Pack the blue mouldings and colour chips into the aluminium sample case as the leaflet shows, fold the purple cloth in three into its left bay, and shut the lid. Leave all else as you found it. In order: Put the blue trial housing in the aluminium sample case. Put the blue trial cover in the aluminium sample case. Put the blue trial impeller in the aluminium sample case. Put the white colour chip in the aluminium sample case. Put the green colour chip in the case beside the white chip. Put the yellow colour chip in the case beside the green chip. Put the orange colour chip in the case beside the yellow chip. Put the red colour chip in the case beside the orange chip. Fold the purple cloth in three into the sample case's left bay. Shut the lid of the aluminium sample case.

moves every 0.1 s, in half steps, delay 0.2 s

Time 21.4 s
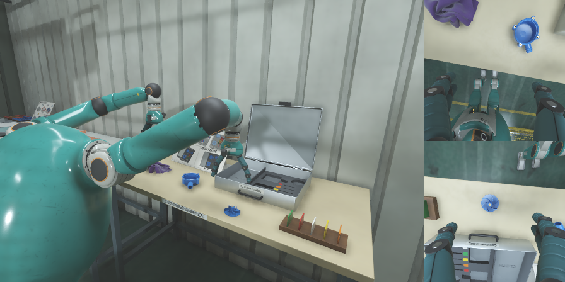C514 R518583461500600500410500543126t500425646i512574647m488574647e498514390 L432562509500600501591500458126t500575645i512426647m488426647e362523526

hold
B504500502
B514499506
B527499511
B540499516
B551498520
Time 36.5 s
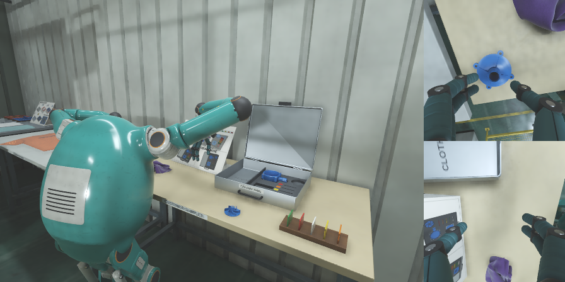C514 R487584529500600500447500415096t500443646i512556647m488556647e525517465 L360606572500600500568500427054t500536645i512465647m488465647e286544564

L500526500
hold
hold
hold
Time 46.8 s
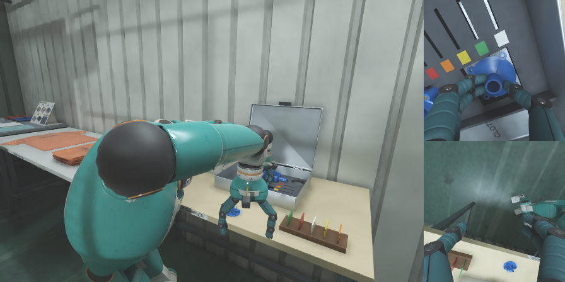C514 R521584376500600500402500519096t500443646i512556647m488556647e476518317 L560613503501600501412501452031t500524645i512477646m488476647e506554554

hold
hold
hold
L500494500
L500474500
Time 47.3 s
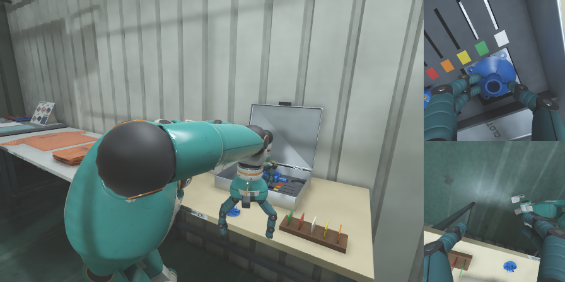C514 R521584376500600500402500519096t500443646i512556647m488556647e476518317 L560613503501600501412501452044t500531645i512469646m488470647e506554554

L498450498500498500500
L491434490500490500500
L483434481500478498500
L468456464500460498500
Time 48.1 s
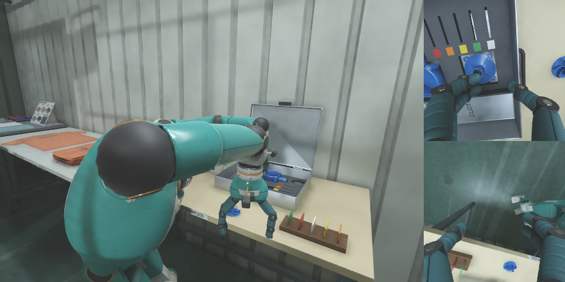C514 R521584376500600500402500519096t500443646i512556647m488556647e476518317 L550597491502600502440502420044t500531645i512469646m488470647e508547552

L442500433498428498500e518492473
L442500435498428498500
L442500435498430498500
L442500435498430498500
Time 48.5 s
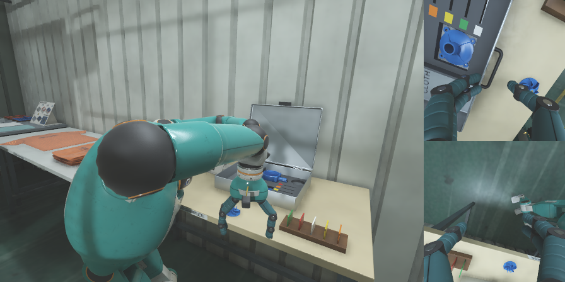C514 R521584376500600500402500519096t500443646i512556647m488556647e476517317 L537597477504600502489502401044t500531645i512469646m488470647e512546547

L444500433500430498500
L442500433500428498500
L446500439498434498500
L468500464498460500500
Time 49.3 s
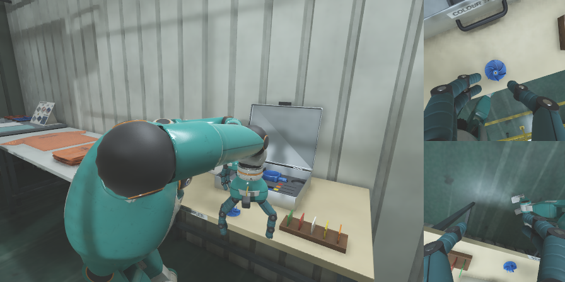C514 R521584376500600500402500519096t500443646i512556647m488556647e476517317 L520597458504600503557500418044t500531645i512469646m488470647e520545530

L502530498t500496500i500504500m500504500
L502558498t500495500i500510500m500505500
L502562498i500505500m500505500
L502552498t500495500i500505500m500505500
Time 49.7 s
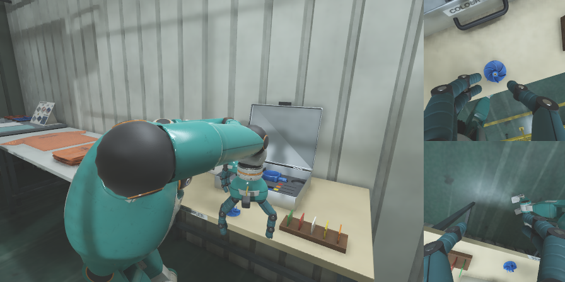C514 R521584376500600500402500519096t500443646i512556647m488556647e476518317 L520603457504600503557500418039t500529645i512473646m488472647e520549530

L500546500t500496500i500503500m500505500
L500540500t500498500i500502500m500501500
L500524500t500492497i500507498m500506498
Lt500498500i500502500m500502500
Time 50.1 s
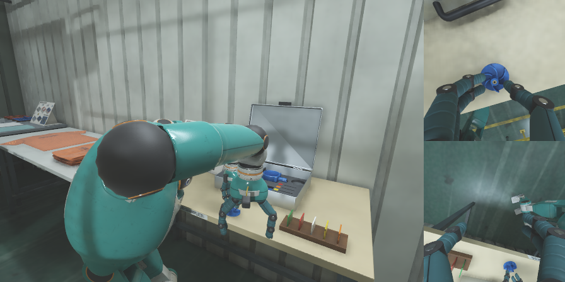C514 R521584376500600500402500519096t500443646i512556647m488556647e476518317 L520614457504600503557500418029t500524645i512478646m488477646e519555530

Lt500492498i500506499m500507499
Lt500500501i500500501m500500501
Lt500499501i500502501m500502501
L498500500t500499502i500503501m500503501
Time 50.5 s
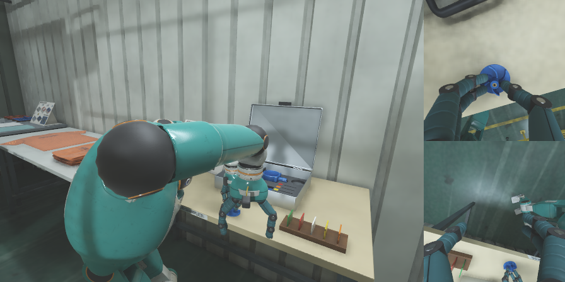C514 R521584376500600500402500519096t500443646i512556647m488556647e476518317 L520614457504600503557500418019t500518644i512482646m488482646e519556530

L498500498t500497501i500504500m500504500
Lt500496500i500505500m500505500
Lt500495500i500505500m500505500
Lt500495500i500505500m500505500
Lt500495500i500505500m500505500
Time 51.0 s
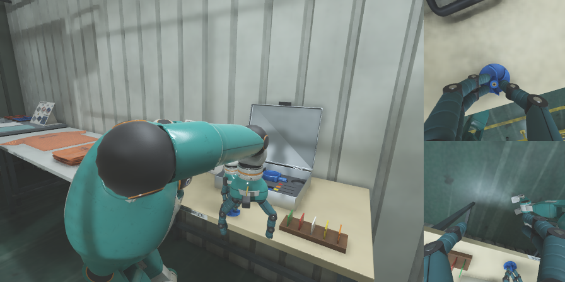C514 R521584376500600500402500519096t500443646i512556647m488556647e476518317 L520614457504600503557500418013t500516645i512486647m488486647e519556530

Lt500501500i500505500m500503500
Lt500497499i500502499m500502499
Lt500495498i500503498m500503498
Li500501499
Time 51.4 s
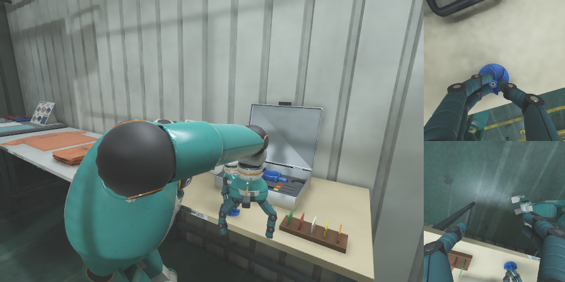C514 R521584376500600500402500519096t500443646i512556647m488556647e476517317 L520614457504600503557500418008t500514646i512490647m488489647e519556530

Li500502499m500503499
L500502500
L500504500
L500506500
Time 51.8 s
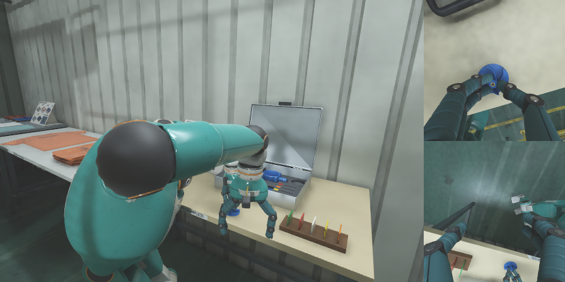C514 R521584376500600500402500519096t500443646i512556647m488556647e476517317 L520614457505600503557500418006t500512646i512490647m488488647e519556530

L500508500
L500510500i500503499m500504498
Lt500495498
hold
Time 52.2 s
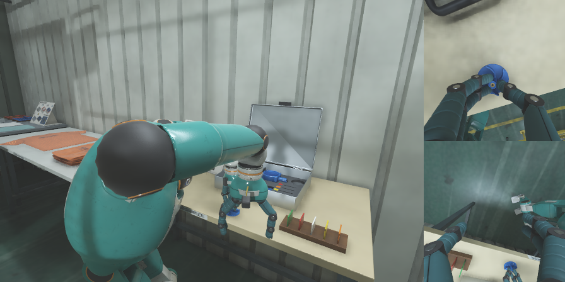C514 R521584376500600500402500519096t500443646i512556647m488556647e476517317 L520615457505600503557500418006t500512645i512490646m488489647e519556530

Lm500504499
Lt500496499
L498498502t500495498i500503499m500506499
L498460502t500490496i500507497m500509497
L502418502t500485493i500510496m500513495
L508404506498496500500t500488495i500509497m500510496
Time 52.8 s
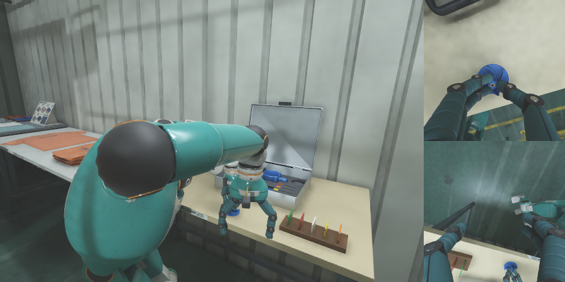C514 R521584376500600500402500519096t500443646i512556647m488556647e476518317 L520612457504600503557500418004t500511645i512491646m488489646e520555530

L517418513500488502500t500491496i500507497
L538444532500472502500t500492497i500506498m500509497
L559472549500456500500
L572490562500448500500
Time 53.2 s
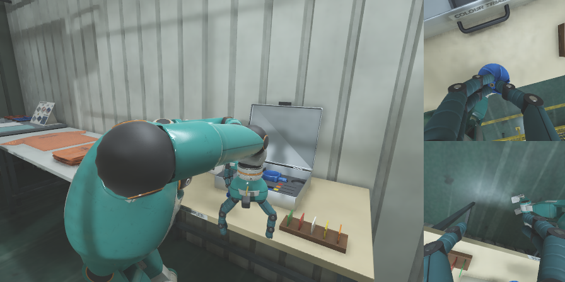C514 R521584376500600500402500519096t500443646i512556647m488556647e476517317 L525595460504600503566500425002t500510645i512492646m488490646e518545533

L580496567500444500500e480490539
L582500569502442500500
L580500567502440500500
L580502567500440500500
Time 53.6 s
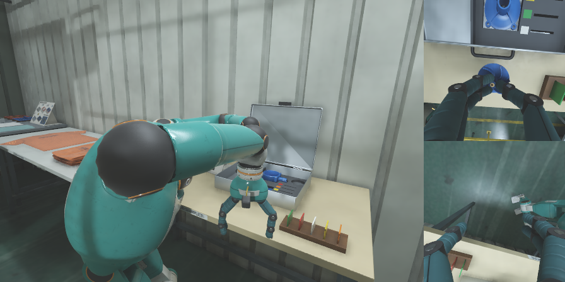C514 R521584376500600500402500519096t500443646i512556647m488556647e476517317 L542593475502600504591500458002t500510645i512492646m488490647e514543542

L580500567500442498500
L580500569502442498500
L574500564502446498500t500490495m500510495
L546500537502466500500t500490496m500509496
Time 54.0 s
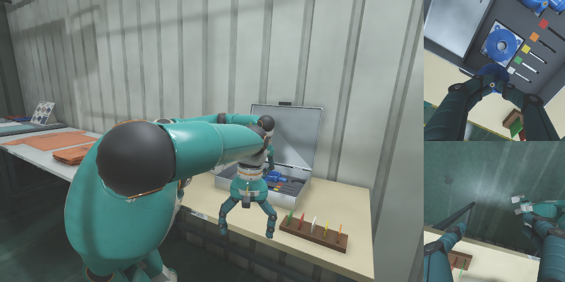C514 R521584376500600500402500519096t500443646i512556647m488556647e476517317 L559593490499600505600500502002t500510645i512492646m488490647e513543545

Lt500489495i500507497m500510495
L500500498500500498500t500491496i500506498m500509497
Lm500508497
hold
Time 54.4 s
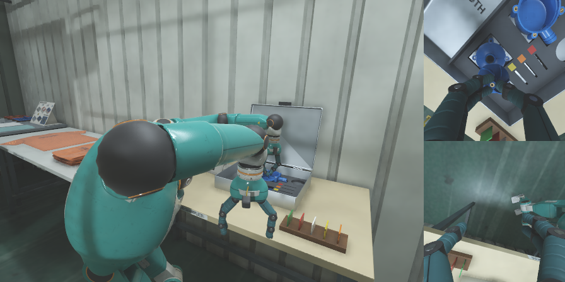C514 R521584376500600500402500519096t500443646i512556647m488556647e476517317 L565593495499600505598500518002t500510645i512492646m488490646e513543544

Lm500509496
B503497503
L500500500 B508492508
B513486513
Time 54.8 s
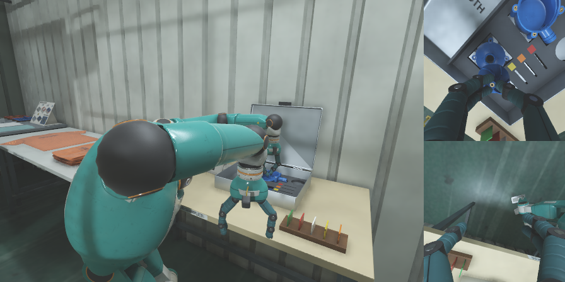C514 R522584376500600500402500518096t500443646i512556647m488556647e476517317 L565593495499600505598500518002t500510645i512492646m488490646e513543544

B518481518
B523476523
B527472527
B530469529
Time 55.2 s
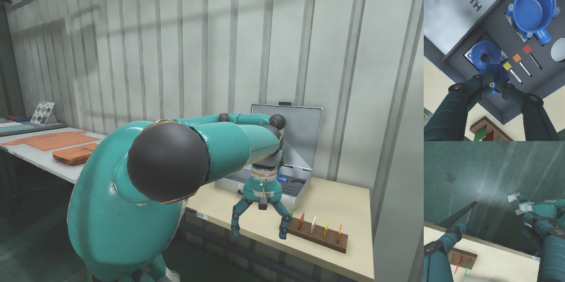C514 R533584374500600500401500513096t500443646i512556647m488556647e491517312 L571593495499600505597500523002t500510645i512492646m488490646e516543541

B533467531
B533466532
B534466533
B533467533
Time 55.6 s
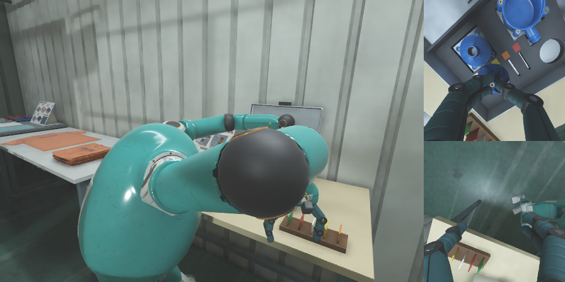C514 R555584371500600500400500504096t500443646i512556647m488556647e519517306 L581593495499600505595500532002t500510645i512492646m488490646e522543536

B531469531
B528471528
B525474524
B521478521
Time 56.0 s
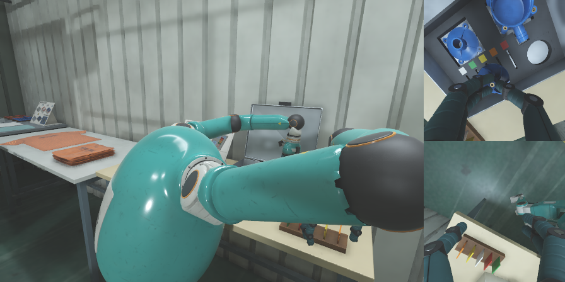C514 R577584370500600500400500494096t500443646i512556647m488556647e547517302 L591593496498600505591500541002t500510645i512492646m488490646e528543532

B516483516
B511489511
B505495505
hold
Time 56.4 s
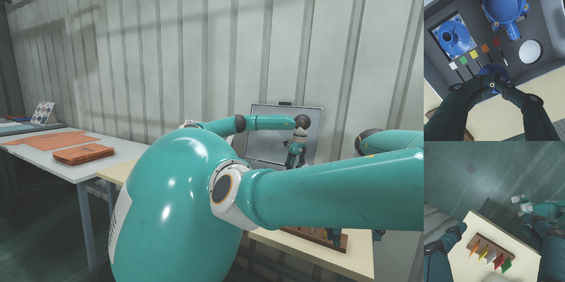C514 R589584371500600500401500489096t500443646i512556647m488556647e562517301 L597593497498600505589500545002t500510645i512492646m488490646e532543529

hold
hold
hold
L506500506
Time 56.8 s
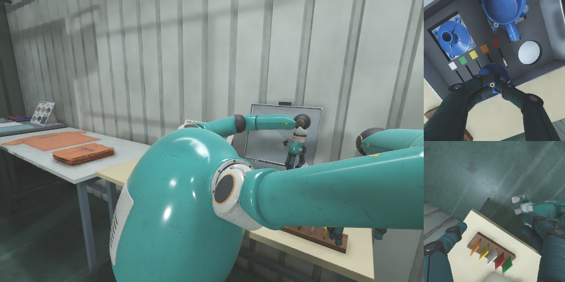C514 R589584371500600500401500489096t500443646i512556647m488556647e563517302 L596593498498600505589500545002t500510645i512492646m488490646e532543529

L526500539494500504500
L548500571488500509500
L553502579486500509500
L548504569488500507500t500490496i500507497m500510496
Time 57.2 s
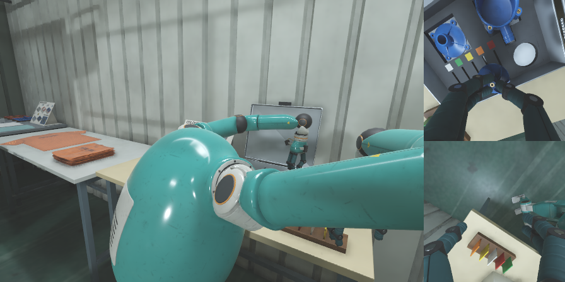C514 R589584371500600500401500489096t500443646i512556647m488556647e563517301 L602593506494600500589505545002t500510645i512492646m488490646e534543527

L542506560490500505500t500489495i500508496m500511495
L531514546494500502500t500487494i500509496m500512494
L524526537496500502500
L520538527496500502500m500512495
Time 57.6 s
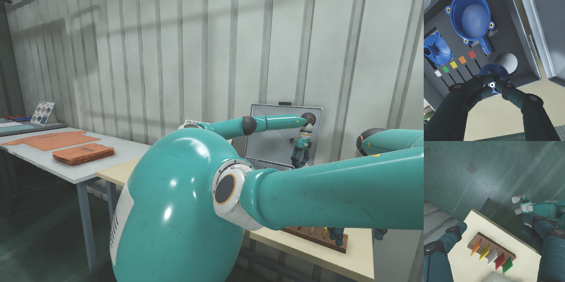C514 R589584371500600500401500489096t500443646i512556647m488556647e563517301 L611595519489599492588513545002t500510645i512492646m488490646e542544517

L513558515t500488495
L506566508t500488494
L502542504t500491497i500506498m500509497
hold
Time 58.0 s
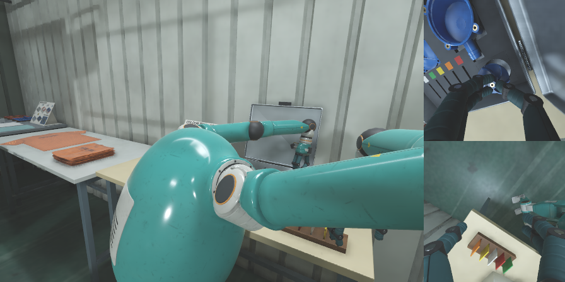C514 R589584371500600500401500489096t500443646i512556647m488556647e563517301 L613606522488599490588515545001t500510645i512492646m488491646e548549509

Lt500491496m500509496
L500500500
L500504500
L500508502496500498500
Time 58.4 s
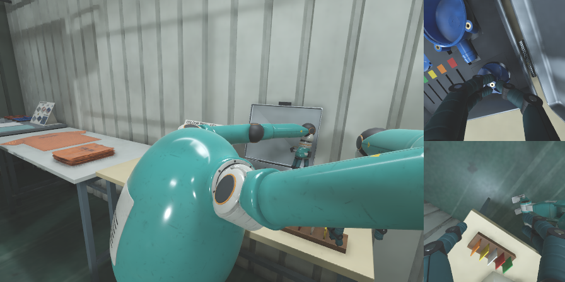C514 R589584371500600500401500489096t500443646i512556647m488556647e563517301 L613608523488599490588515545002t500510645i512492646m488490646e548550509

L502512502494500498500
L500510500
L500506498
L500510502
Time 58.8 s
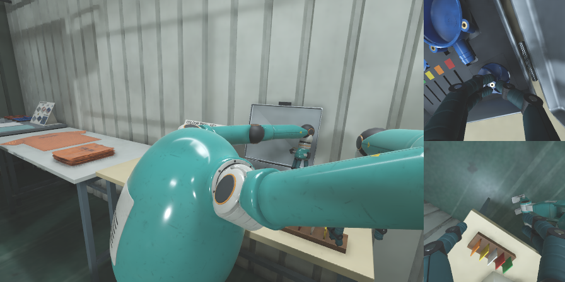C514 R589584371500600500401500489096t500443646i512556647m488556647e563517301 L614610523489599488588515544002t500510645i512492646m488490646e549551508

L500516500
L500520498
L500516500
L500510502
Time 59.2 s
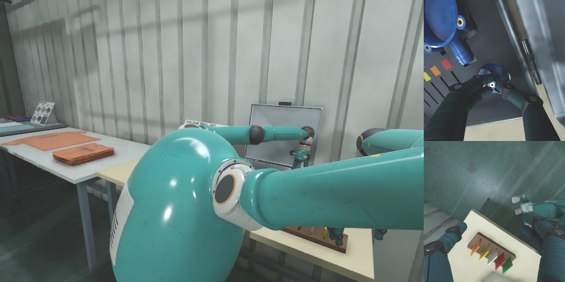C514 R589584371500600500401500489096t500443646i512556647m488556647e563517301 L613613523489599488588515544002t500510645i512492646m488490646e549553507

Lt500490495i500508496m500511495
Lt500489495i500509496m500513495
Lt500488494i500510495m500514494
Lt500492496i500506497m500509496
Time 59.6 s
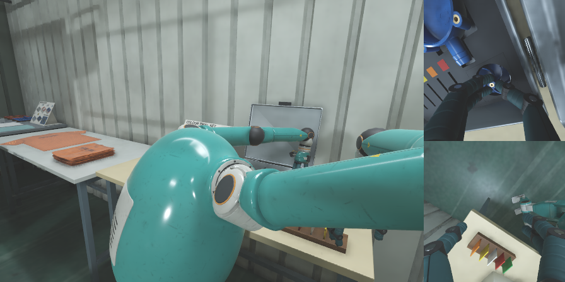C514 R589584371500600500401500489096t500443646i512556647m488556647e563517301 L614614522489599488589515544001t500509645i512492646m488490647e549553507

Lt500498499i500501499m500502499
Lt500502500i500499500m500499500
L498500504t500503500i500498500m500498500
Lt500505500i500497500m500498499
L498500502t500507500i500494500m500496499
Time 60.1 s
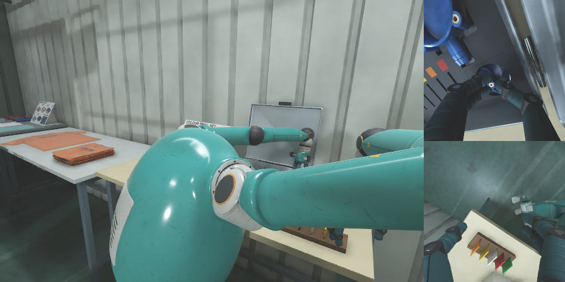C514 R589584371500600500401500489096t500443646i512556647m488556647e563517301 L614614522490599488589514544004t500509645i512490646m488487647e549553508

Lt500513501i500490500m500492499
Lt500514501i500489500m500491500
Lt500513501i500494500m500495500
Lt500511501i500499501m500499501
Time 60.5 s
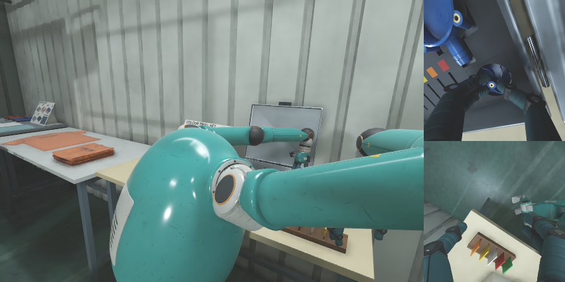C514 R589584371500600500401500489096t500443646i512556647m488556647e563517301 L613614522489599488589515544016t500516645i512483646m488482646e548553508

Lt500510501m500501500
Li500501500
L502490502m500501500
L502468502t500507502
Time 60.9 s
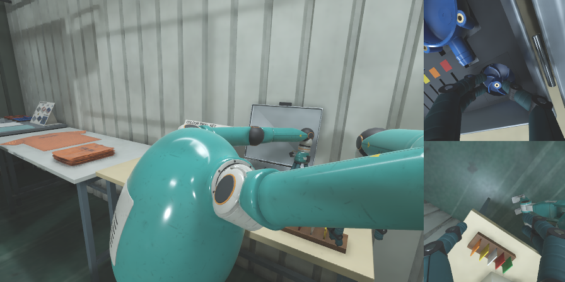C514 R589584371500600500401500489096t500443646i512556647m488556647e563517301 L613614522489599488589515544025t500522644i512480647m488479647e548553508

L502444498500498500500
L497428486500492500500t500497500
L492428472500484500500t500493500
L487456455502472502500t500493499
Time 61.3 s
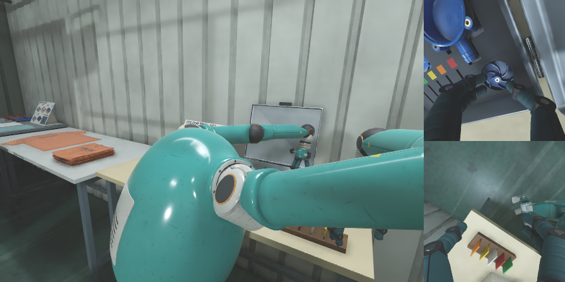C514 R589584371500600500401500489096t500443646i512556647m488556647e563517301 L614606522489599488588515545032t500529646i512480646m488480647e547548511

L484482437502462502500
L479494423504454502500
L477496409504446502500
L474500397504438504500
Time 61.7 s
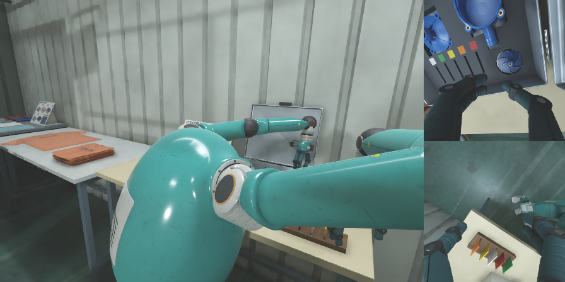C514 R589584371500600500401500489096t500443646i512556647m488556647e563517301 L611597511492599488575514565025t500522645i512480646m488480647e540546521

L474500395504436504500
L474500395504438504500
L474500395504438502500
L474500393504436502500
